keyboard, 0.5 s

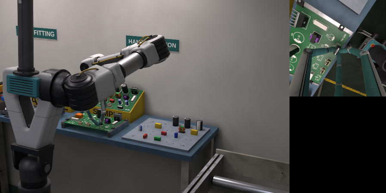R -217 746 1955, 0 100 0, -46 0 -89, 6, tips 0 -12 199, 4 7 197, -3 7 197. Base. Camera 1604, 0 30 95, 100 0 0

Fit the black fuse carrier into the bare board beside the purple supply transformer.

> d1 w1 e1 l1 z26
